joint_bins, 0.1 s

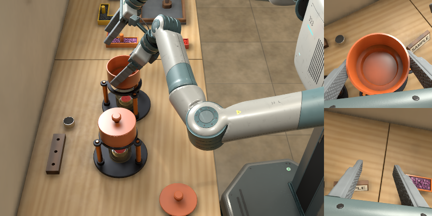R joints 50 51 -36 104 -133 87 38, 725 -411 140, 58 -5 -82, -9 -100 0, 64. L joints 79 3 -78 91 -131 82 57, 689 -171 170, 52 -27 -81, -46 -89 0, 112. Torso joints 737. Base. Camera 713 888 1122, -10 -67 -73, -99 14 1

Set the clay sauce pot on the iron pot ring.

128 128 128 128 128 128 128 128 127 128 127 127 127 127 128 208 128 128 128 128
